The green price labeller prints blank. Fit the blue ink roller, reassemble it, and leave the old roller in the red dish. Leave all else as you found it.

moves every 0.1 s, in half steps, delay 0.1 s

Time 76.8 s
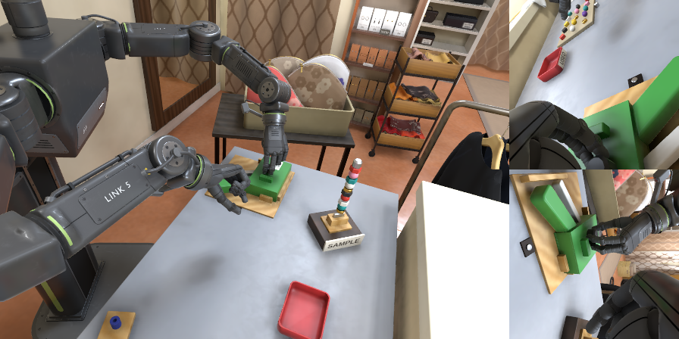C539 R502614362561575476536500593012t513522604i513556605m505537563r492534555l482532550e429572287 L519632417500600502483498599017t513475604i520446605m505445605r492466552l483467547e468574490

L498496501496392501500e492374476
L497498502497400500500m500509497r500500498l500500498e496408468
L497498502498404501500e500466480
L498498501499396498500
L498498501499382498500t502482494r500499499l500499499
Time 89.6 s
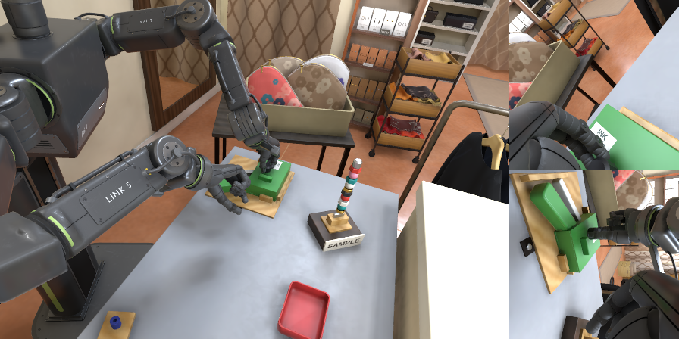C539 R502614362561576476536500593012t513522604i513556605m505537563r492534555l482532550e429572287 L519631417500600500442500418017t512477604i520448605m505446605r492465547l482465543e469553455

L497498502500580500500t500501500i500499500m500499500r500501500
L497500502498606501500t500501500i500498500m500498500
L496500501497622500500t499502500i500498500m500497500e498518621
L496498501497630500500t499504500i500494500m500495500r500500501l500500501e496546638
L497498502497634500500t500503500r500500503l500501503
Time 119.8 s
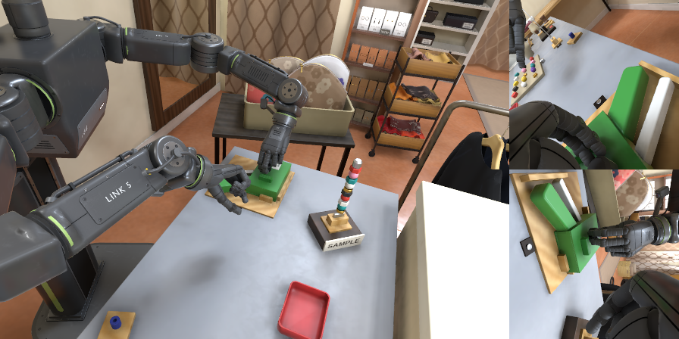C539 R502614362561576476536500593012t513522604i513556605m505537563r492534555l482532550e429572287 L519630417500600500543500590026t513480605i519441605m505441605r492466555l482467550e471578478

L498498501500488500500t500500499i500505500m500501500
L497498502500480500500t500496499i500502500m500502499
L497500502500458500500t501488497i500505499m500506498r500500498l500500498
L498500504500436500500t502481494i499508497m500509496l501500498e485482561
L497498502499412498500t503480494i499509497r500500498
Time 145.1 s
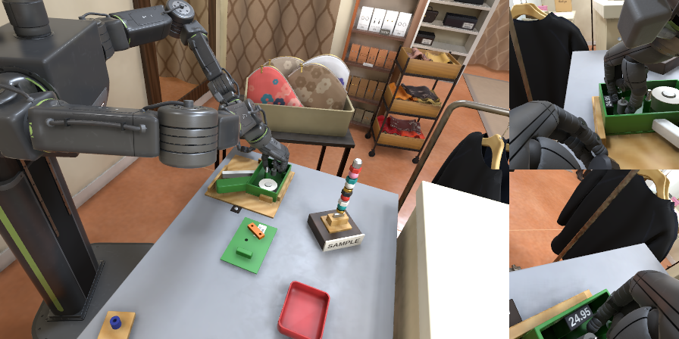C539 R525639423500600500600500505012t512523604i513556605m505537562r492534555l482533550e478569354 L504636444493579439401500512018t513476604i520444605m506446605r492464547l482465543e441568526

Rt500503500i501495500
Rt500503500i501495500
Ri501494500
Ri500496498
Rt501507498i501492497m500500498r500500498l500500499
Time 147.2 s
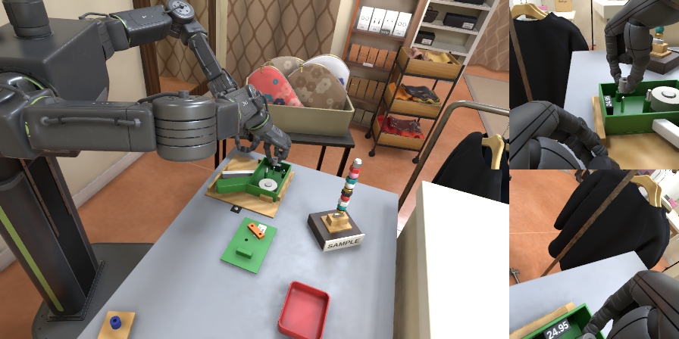C539 R525630423500600500600500505005t513526604i514550606m505537556r492534551l482534546e478564352 L504636444493579439401500512018t513476604i520444605m506446605r492464547l482465543e441568526

R501452472502498499500e493472470
R504450442502496499500e488466447
R506462408500492500500
R509478381500490500500
R511492367500490500500
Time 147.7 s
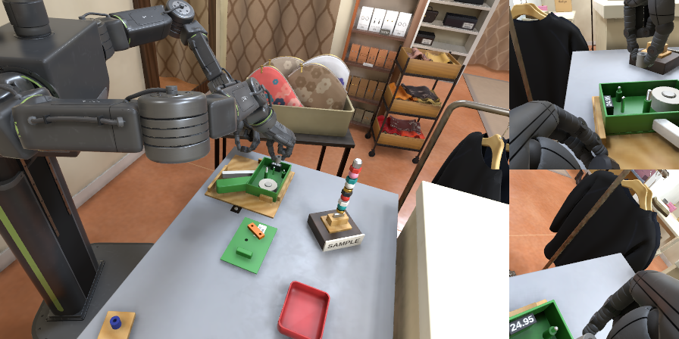C539 R526622413500600500600500508005t513526604i514550606m505537556r492534551l482534546e476559344 L504636444493579439401500512018t513476604i520444605m506446605r492464547l482465543e441568526

R512498362500490500500e458500389
R512498362500490500500t501506498i500495498r499501499l500500499
R510498363498490501500t501507498i500493498m500500499
R510498363500490500500t501508497i501492497m500500498r500501498l500501498
R512500362500490500500t501509497i501491497e441510414
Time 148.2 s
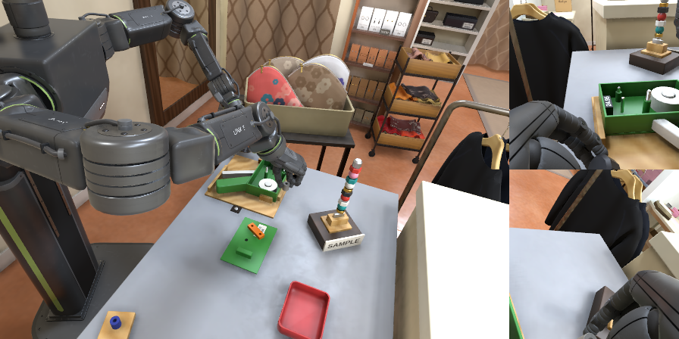C539 R529621385500600500599500515004t513527604i513550605m505537556r491535550l482534545e467559321 L504636444493579439401500512018t513476604i520444605m506446605r492464547l482465543e441568526

R512500362500490500500t501510497i502490496m500500498r500501498e440508423
R512498362498490501500l500500499
R510498363498490501500
R510498363500490500500r500501499
R510498363499488498500
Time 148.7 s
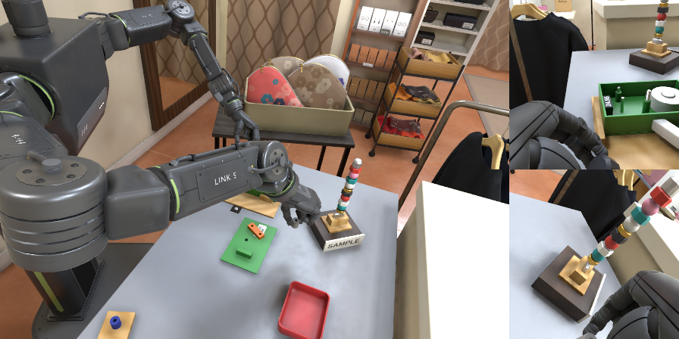C539 R532621356499600500597500522004t513527604i514549605m505537553r492536548l482535543e454561304 L504636444493579439401500512018t513476604i520444605m506446605r492464547l482465543e441568526

R511500364499488498500
R512504366499488498500e464514472
R512510372499490498500
R508528394499492498500
R504544422
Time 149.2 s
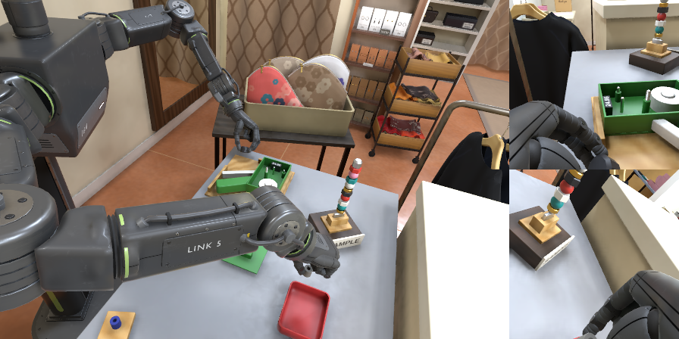C539 R535622328500600500595500530004t513527604i514549605m505537553r492537547l482535543e444565295 L504636444493579439401500512018t513476604i520444605m506446605r492464547l482465543e441568526

R502552456
R500546477
R500530493
Rt501507498i501494498
Rt501504499i500497499r500499500
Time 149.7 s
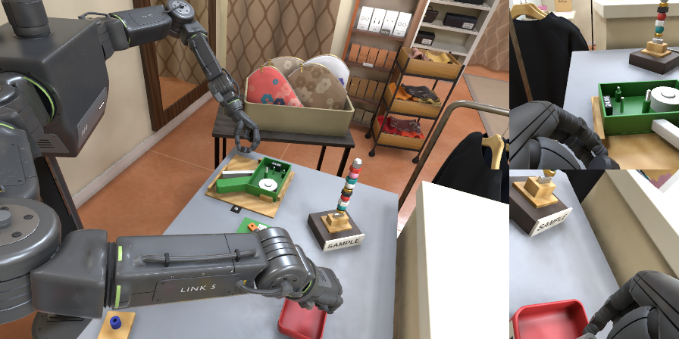C539 R536631320500600500595500532004t513527604i514549605m505537553r492537547l482535543e443569295 L504636444493579439401500512018t513476604i520444605m506446605r492464547l482465543e441568526

Rm500500501r500499501l500500501
Rm500500502r500499502
Rt500504499l501500502
R497498502500498500500
R497500502
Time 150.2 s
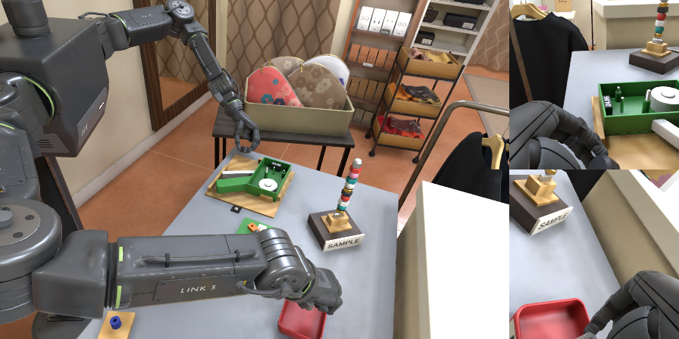C539 R536632320500600500595500532005t513526604i513550605m505537555r492535549l482535544e443569295 L504636444493579439401500512018t513476604i520444605m506446605r492464547l482465543e441568526

R497512502
R497526502500500500500
R497536502
R498540501
R498534501
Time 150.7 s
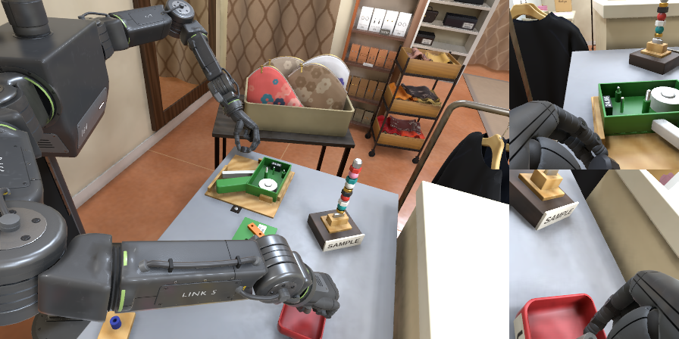C539 R535636320500600500595500532005t513526604i513550605m505537555r492535549l482535545e444571295 L504636444493579439401500512018t513476604i520444605m506446605r492464547l482465543e441568526

R498528501
hold
hold
hold
hold
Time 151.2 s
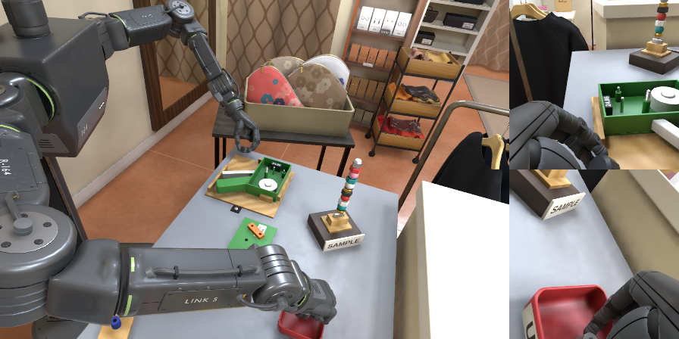C539 R536641320500600500595500532005t513526604i513550605m505537555r492535549l482535545e445573296 L504636444493579439401500512018t513476604i520444605m506446605r492464547l482465543e441568526

hold
hold
R497498502
hold
hold
R497498502
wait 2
Rt499503499i500497499m500500501
Rt500501500i500499500
Rt500499500i500501500m500500499
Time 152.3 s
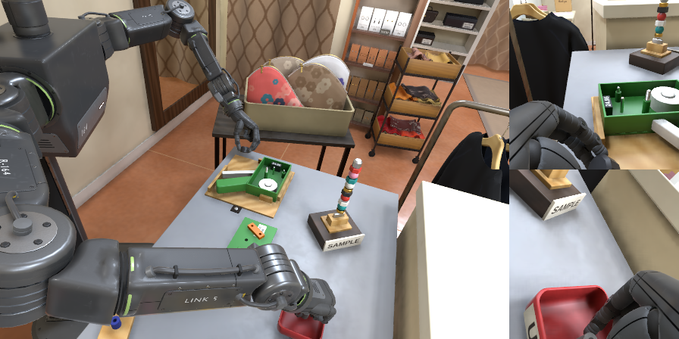C539 R535641321500600500595500532005t513526604i513551605m505537555r492535549l482535545e445573296 L504636444493579439401500512018t513476604i520444605m506446605r492464547l482465543e441568526

Rt501499500i500501500m500500499
Rt501498500i500502500
Rt500497500i500503500
Rt500495500i500506500m500500501r500500501l500500501
Rm500501503r500498502l500499502
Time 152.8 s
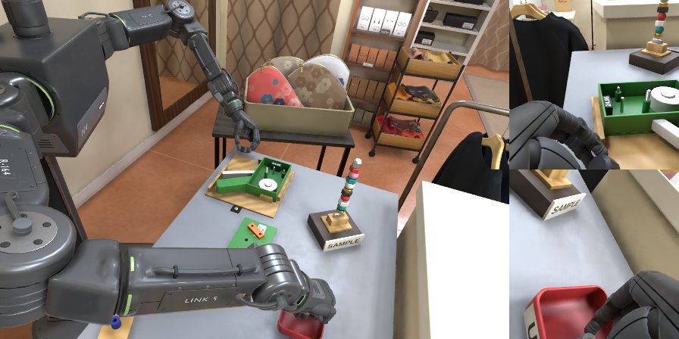C539 R535641321500600500595500532010t513523604i513554605m505537555r492535549l482535545e445573296 L504636444493579439401500512018t513476604i520444605m506446605r492464547l482465543e441568526

Rt500497500i500504500m500500504r500499504l500499503
Rm500499506r500499504l500499503
R498496501m500499504r500500503l500499502
R498484501m500499503
R497466500m500500501r500500501l500500501e499484498 Le502500499
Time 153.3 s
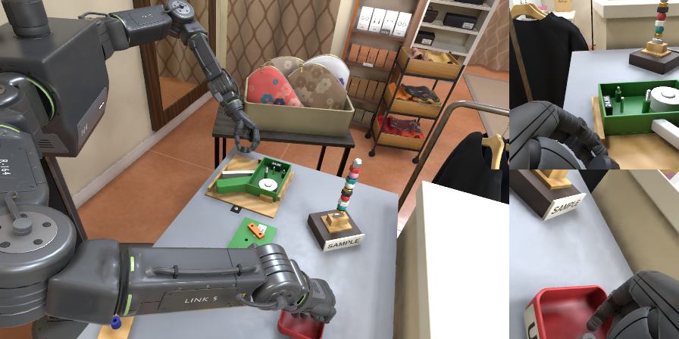C539 R535641321500600500595500532015t513520604i513559605m505536561r492534554l482533549e445573296 L504636444493579439401500512018t513476604i520444605m506446605r492464547l482465543e441568526

R493438500m500500501e491476494
R486418501e482468489
R456416498r500500501
R424430495
R393456490500498500500
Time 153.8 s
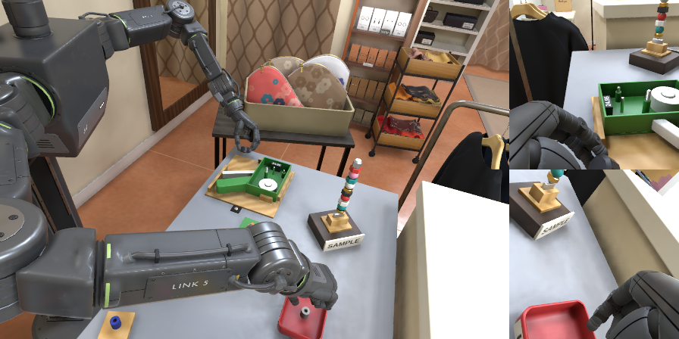C539 R532627320500600500595500532015t513520604i513559605m505536562r492534555l482533550e441568293 L504636444493579439401500512018t513476604i520444605m506446605r492464547l482465543e441569526

R376478488
R367492489501496502500
R366498490
R363498490
R363500490500498503500e369540488
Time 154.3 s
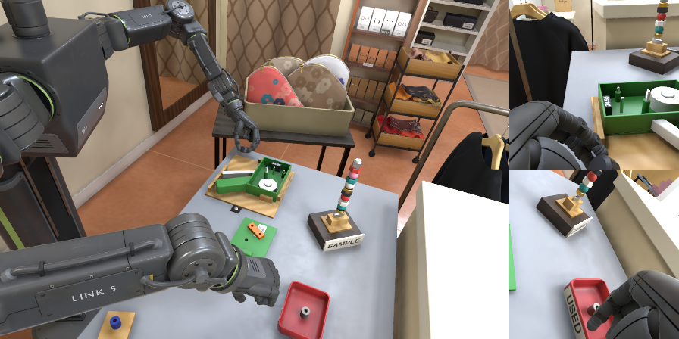C539 R506624318501600500594499534015t513520604i513559605m505536562r492534556l482533550e418571284 L504636444493579439401500512018t513476604i520444605m506446605r492464547l482465543e441569526

R364500489e363544497
R364500489501496502500e363548510
R364500489
R363500490501496502500
R363500490e356536548
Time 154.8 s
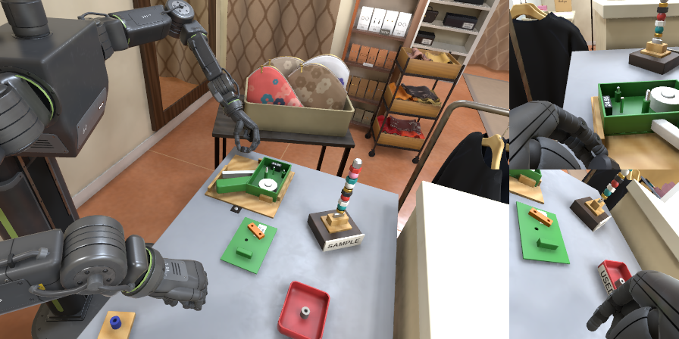C539 R479623315501600500594499535015t513520604i513559605m505536562r492534556l482533550e389580284 L504636444493579439401500512018t513476604i520444605m506446605r492464547l482465543e441569526

R366502490e360532560
R378512491500498503500
R398524491
R431532494
R459534495
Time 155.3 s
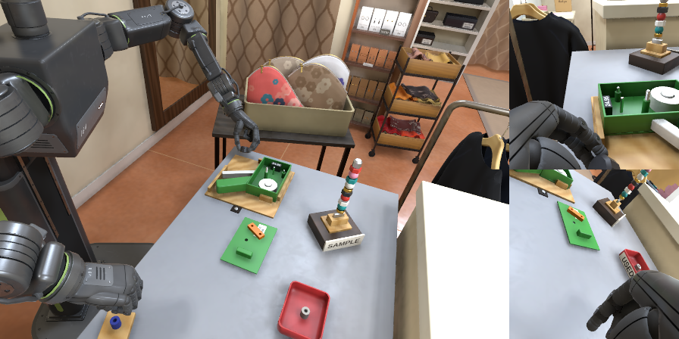C539 R454626313500600500593500536015t513520604i513559605m505536562r492534556l482533550e361586295 L503636444493579439401500512018t513476604i520444605m506446605r492464547l482465543e442569526

R482526499500498500500
hold
hold
hold
hold
R497510500e500508503
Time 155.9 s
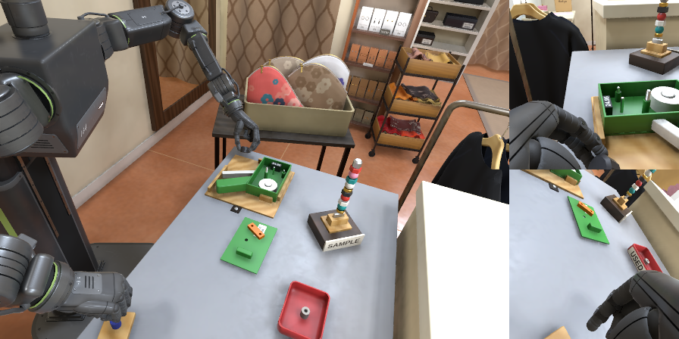C539 R451630313500600500593500537015t513520604i513559605m505536562r492534556l482533550e356586299 L504636444493579439401500512018t513476604i520444605m506446605r492464547l482465543e442569526

R496522498e498510504
R496532498
R494536499e502494499
R497536500e502482493
R497532500e506478491
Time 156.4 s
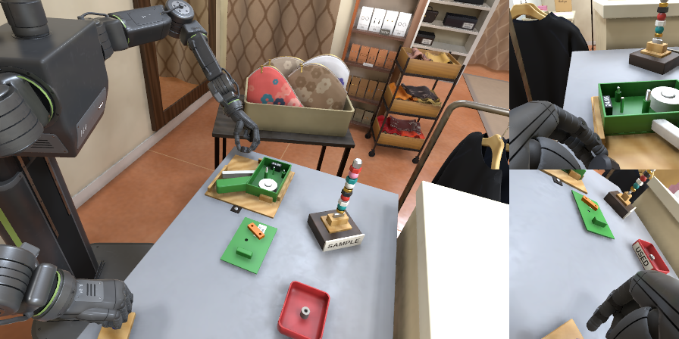C539 R450635312500600500593500537015t513520604i513559605m505536562r492534556l482533550e356587299 L504636444493579439401500512018t513476604i520444605m506446605r492464547l482465543e442569526

R497522500
hold
hold
hold
hold
Rt499504500i499496500
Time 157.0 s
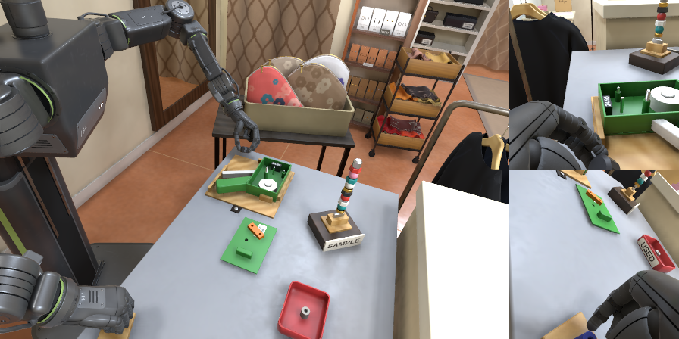C539 R450639312500600500593500537015t513520604i513559605m505536562r492534556l482533550e356584298 L503636444493579439401500512018t513476604i520444605m506446605r492464547l482465543e442569526

hold
Ri500495500
Rt500503501i500495500
Rt500503501i500495500
Rt500503500i500495500
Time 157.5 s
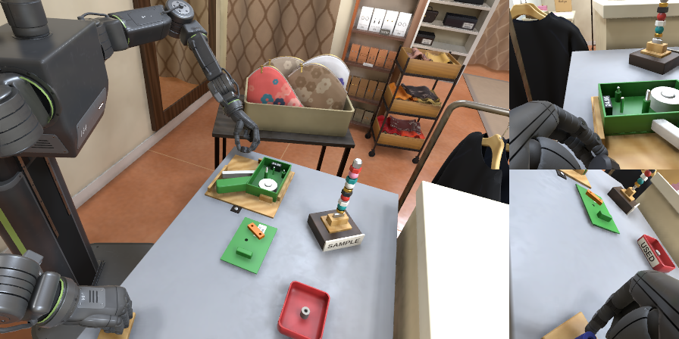C539 R450639312500600500593500537008t512524604i513553605m505536562r492534556l482533550e356584298 L504636444493579439401500512018t513476604i520444605m506446605r492464547l482465543e442569526

Rt500505500i501494500
Rt500502500i500499500
Rt501506498i501495498r500500499
Rt501510496i501491496m500500498r500500498l500500498
Rt501513495i502488495m500500497r500500497l501500498
